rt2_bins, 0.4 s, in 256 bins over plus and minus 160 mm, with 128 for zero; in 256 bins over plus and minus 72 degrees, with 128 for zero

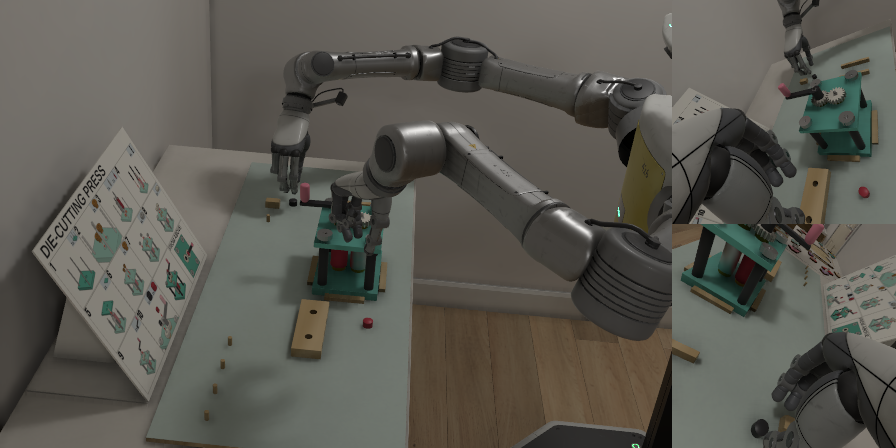R 764 -233 64, -1 0 -100, 17 98 0, 29, tips 15 28 134, 25 73 135, 7 74 136, -11 43 71. L 597 237 230, 0 0 -100, -63 78 0, 30, tips 15 -28 134, 26 -73 135, 7 -74 135, -11 -44 71. Base. Camera 562 1414 958, 6 -86 -51, -99 -10 5

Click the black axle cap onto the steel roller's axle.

0 128 128 125 128 128 128 182 128 128 128 128 128 128 128 128 128 128 128 128 128 128 128 128 128 128 182 128 128 128 128 128 128 128 128 128 128 128 128 128 128 128
